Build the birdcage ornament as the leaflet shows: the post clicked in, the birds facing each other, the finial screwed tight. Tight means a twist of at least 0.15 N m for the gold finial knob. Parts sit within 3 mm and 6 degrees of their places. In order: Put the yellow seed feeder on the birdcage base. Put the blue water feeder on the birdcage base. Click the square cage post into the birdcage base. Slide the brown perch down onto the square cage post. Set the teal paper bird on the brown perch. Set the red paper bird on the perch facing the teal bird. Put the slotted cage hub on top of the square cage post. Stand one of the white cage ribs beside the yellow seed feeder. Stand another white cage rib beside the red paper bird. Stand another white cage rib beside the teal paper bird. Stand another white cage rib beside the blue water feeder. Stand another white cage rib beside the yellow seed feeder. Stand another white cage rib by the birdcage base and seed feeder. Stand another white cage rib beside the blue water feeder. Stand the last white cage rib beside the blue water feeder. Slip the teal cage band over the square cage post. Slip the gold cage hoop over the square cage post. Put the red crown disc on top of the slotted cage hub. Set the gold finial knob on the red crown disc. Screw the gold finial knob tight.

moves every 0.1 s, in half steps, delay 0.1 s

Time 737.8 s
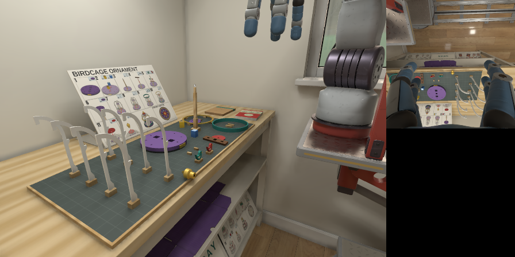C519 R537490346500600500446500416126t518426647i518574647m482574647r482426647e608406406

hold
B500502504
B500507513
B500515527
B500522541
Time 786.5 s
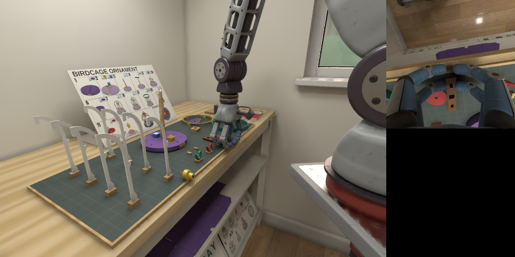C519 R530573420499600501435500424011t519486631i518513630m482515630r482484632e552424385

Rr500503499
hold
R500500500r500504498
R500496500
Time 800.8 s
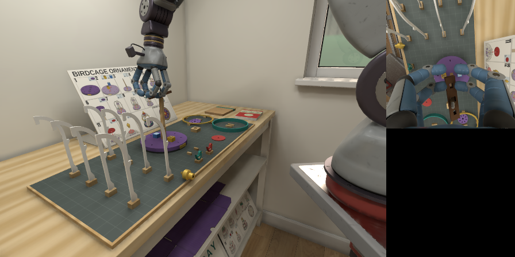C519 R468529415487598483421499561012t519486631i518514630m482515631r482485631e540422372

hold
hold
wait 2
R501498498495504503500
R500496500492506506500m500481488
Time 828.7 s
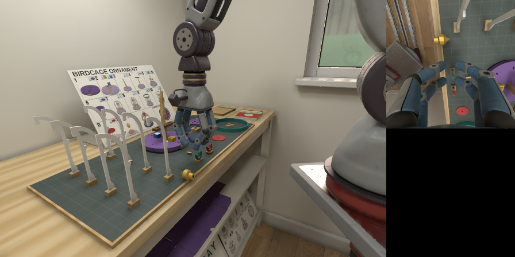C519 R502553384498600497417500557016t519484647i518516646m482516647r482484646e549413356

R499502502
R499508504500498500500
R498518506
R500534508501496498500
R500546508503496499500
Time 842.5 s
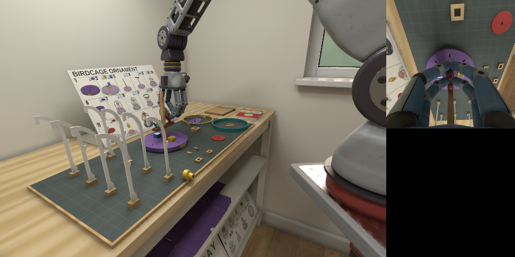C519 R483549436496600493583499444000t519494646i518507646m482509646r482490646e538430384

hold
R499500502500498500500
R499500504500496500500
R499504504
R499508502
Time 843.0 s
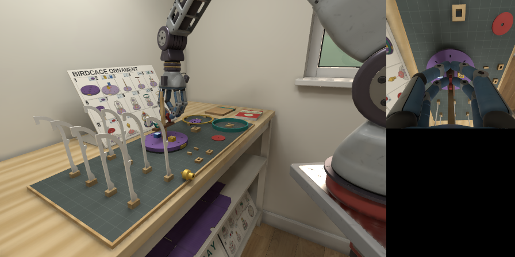C519 R483549436496600493584499445000t519494646i518507646m482509646r482490646e538430384

R500510500
R500508500
R500508500
R500510500
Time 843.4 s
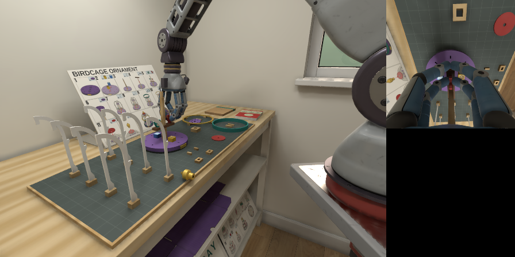C519 R483550436496600493584499446000t519494646i518507646m482509646r482490646e537431385

hold
hold
hold
hold
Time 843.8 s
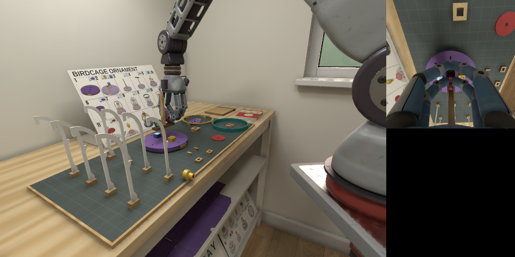C519 R483552436496600493584499446000t519493646i518507646m482509646r482490646e537431386

Rt500500499i500499499m500497499r500503499
Rt500496500i500504500m500501500r500499500
Rt500491500i500509500m500506500r500495500
Rt500491501i500509501m500507500r500494500
Rt500494501
hold
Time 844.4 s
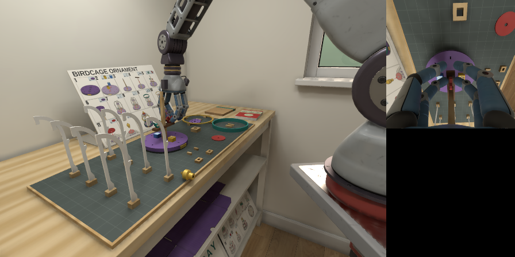C519 R483552436496600493584499446015t519484647i518515646m482515646r482485646e537431386

hold
R501490503r500499500
R504478508498498499500t500499500i500502500m500502500r500498500
R512460521494494498500t500495500i500505500m500505500r500495500
R522450536490488497500t500499500i500502500m500501500r500499500
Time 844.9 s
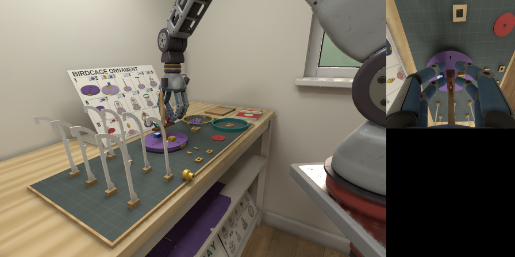C519 R483549437496600493584499446017t519483647i518516647m482517646r482484646e538431385

R534450559485482495500t500496500i500504500m500504500r500496500
R543462576478476491500t500499500i500502500m500501500r500498500
R551490591474474488500t500495500i500505500m500505500r500495500
R554514596474474488500t500493500i500507500m500507500r500493500
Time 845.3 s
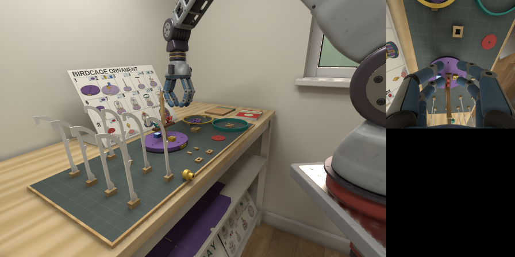C519 R489540448501598482590491457025t519480647i518520647m482520646r482480646e540434392

R555538599475474486500t500493500i500507500m500507500r500493500
R554548596476474484500
R548552586478476485500
R542546574481480486500
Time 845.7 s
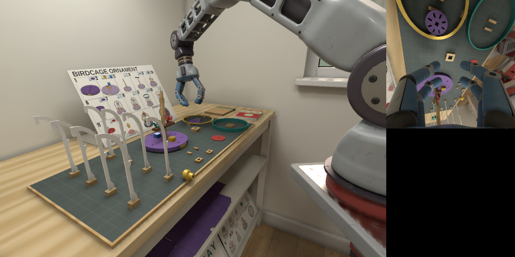C519 R502546469518592465594474480039t519472647i518528647m482527646r482473647e538463416

R531536554487486488500
R520526536492490491500
R509512518
hold
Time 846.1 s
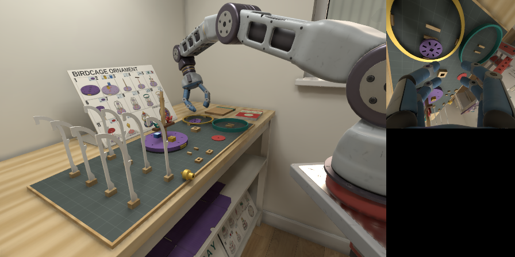C519 R508552479527587460594467491040t519472647i518528647m482528646r482472647e537480423

R500500500
hold
hold
hold
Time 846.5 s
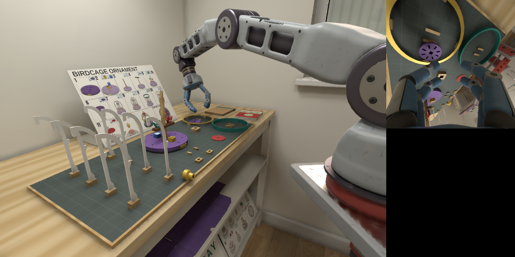C519 R509553479528587460594466491040t519472647i518528647m482528646r482472647e536482423

R497514501
R497532501502498501500
R497546501
R498544499503498503500
R498536499
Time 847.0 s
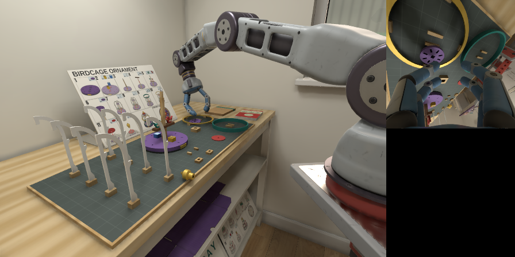C519 R508558480528588460594466492040t519472647i518528647m482528646r482472647e536484424

R500518500
R499510502
hold
hold
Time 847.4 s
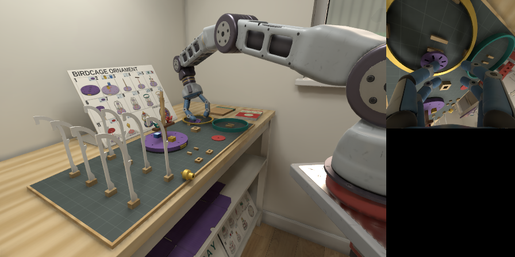C519 R508563480527588462594468492040t519472647i518528647m482528646r482472647e536485424

R502500501
R503500505
R508498513
R514498521
R519498527
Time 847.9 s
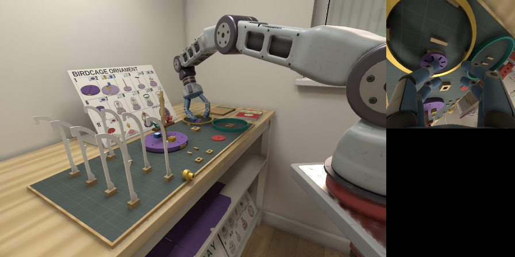C519 R509563481527588462594468492040t519472647i518528647m482528646r482472647e536486424

R516498528
R516498524
R513498519
hold
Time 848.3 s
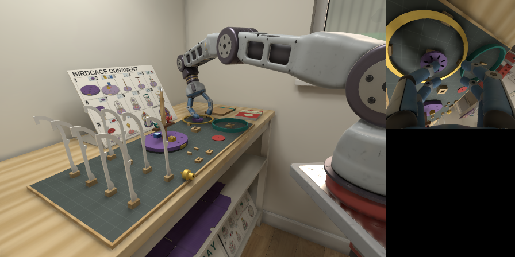C519 R512563486527588462594468492040t519472647i518528647m482528646r482472647e538494427

R503500503
hold
R500500500
hold
Rt500499500m500501500r500499500
R500496500
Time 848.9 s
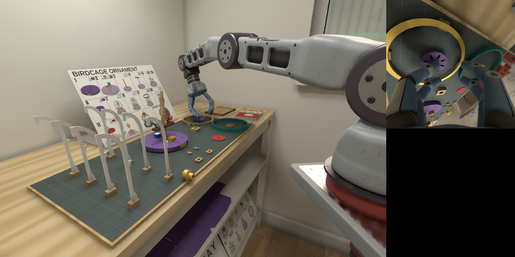C519 R513562488527588462594468492040t519472647i518528647m482528646r482472647e539496428

R499490502i500501500
R497484501507498504500t500497500i500504500m500503500r500497500
R497480503513498511500t500499500i500501500m500501500r500499500
R495474503524496518500t500497500i500504500m500504500r500496500
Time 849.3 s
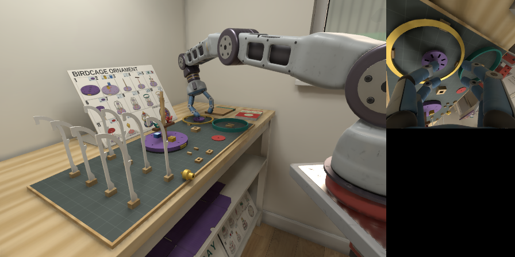C519 R513560488526590464595470492044t519470647i518530647m482529646r482470647e539493427

R492482504532494525500t500496500i500504500m500505500r500495500
R489482503537494528500
R487492507539498531500i500503500
R485498508534500525500r500499500
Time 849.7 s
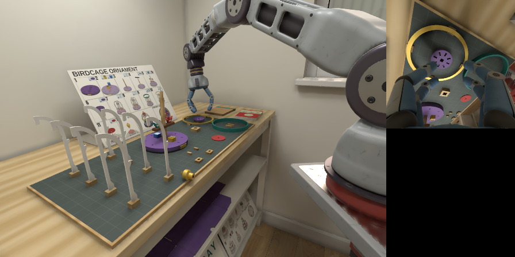C519 R510557490510598486599488490051t519466647i518533647m482534646r482466647e543465420

R489496509522500517500
R489500507510500507500
R494500505503500503500
hold
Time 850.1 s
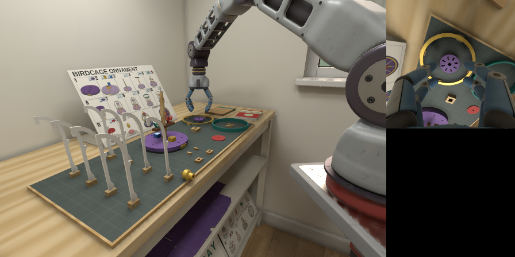C519 R508557492499600499599500490053t519466647i518534647m482534646r482465647e546454415

hold
hold
R502508501
R501518503502500501500
R499534502
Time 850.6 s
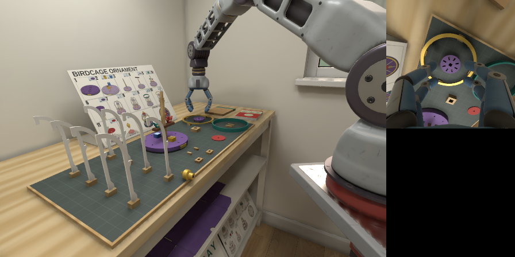C519 R508558492499600499599501490053t519466647i518534647m482534646r482465647e546454415

R500544500
R500546500
R500538500
R500526500
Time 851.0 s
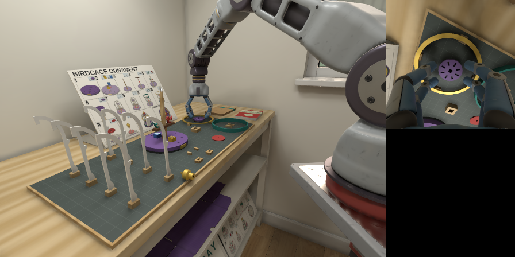C519 R508566492499600500599501490053t519466647i518534647m482534646r482465647e545458417

R500514500
R500504500
hold
R500500500t500502500i500498500m500498500r500502500
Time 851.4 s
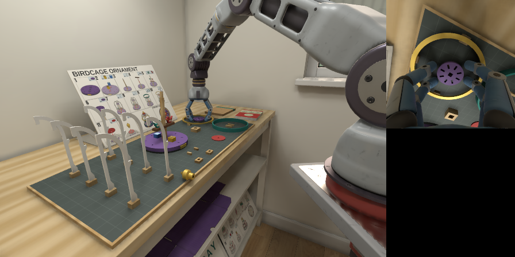C519 R508569492499600500599501490053t519466647i518534647m482534646r482465647e545460418

Rt500506500i500495500m500495500r500505500
hold
Rt500506500i500495500m500495500r500505500
Ri500495500m500495500r500505500
Rt500505499i500494499m500495499r500505499
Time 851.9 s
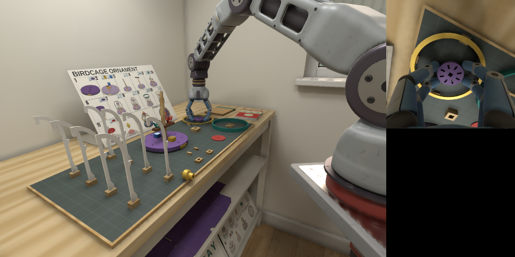C519 R508569492499600500599501490041t519472647i518529647m482530647r482470647e545460418

Rt500509497i500488497m500487497r500512497
Rt500514495i500482494m500480494r500519494
Rt500511496i500484495m500481494
Rt499508498i500488497m500484496r500516496
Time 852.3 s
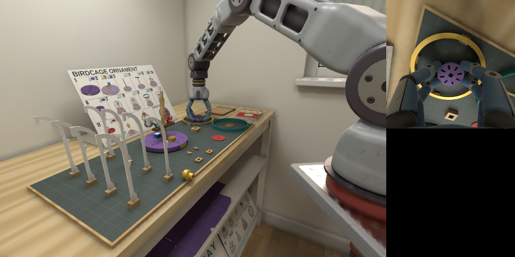C519 R508569492499600500599501490032t519476646i518525646m482528646r482472646e545460417

Rt499506498i500491497m500486496r500514496
Rt499502500i500496499m500491498r500509498
Ri500497499m500492498r500508498
hold
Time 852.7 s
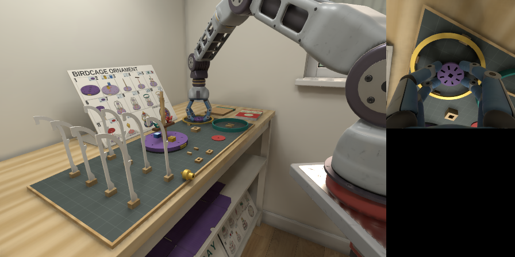C519 R508569492499600500599501490032t519476646i518525645m482528646r482472646e545460417

R500494500m500491498r500510498
R499484497
R496462492500498500500
R492440485
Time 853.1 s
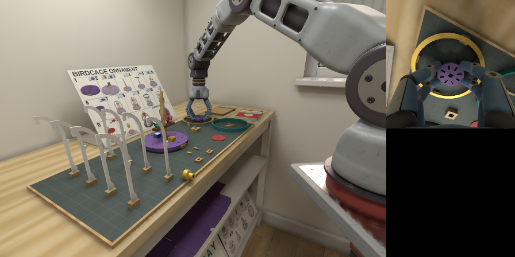C519 R507568492499600500599501490033t519476646i518525645m482528646r482472646e545459417

R487414475500498500500
R484396466500496500500
R482384459
R480382458498496499500m500490498
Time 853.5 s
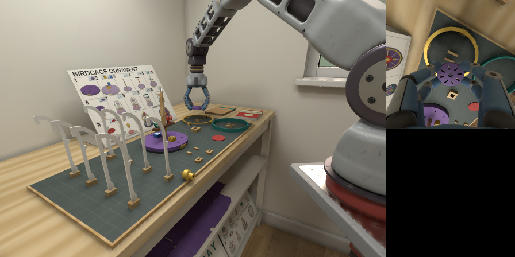C519 R505551487499600500600501492033t519476646i518525645m482528646r482472646e546449410

R478382457498496499500t499505499i500494499m500488497r500512497
R478382457498496499500i500493499m500487497r500513497
R478388451498496499500t499506498i500492498r500514496
R474402444498496499500t500505498i500493498m500488497r500512497
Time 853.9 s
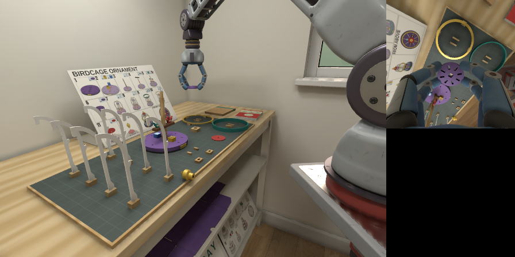C519 R500524477499600500600501495033t519476646i518525646m482528646r482472646e548434397

R466430429498496499500t500504499i500495499m500490498r500510498
R458456413498496499500t500503499
R448478398500496500500t499504499i500494499m500488497r500511497
R445490388500496500500r500512497
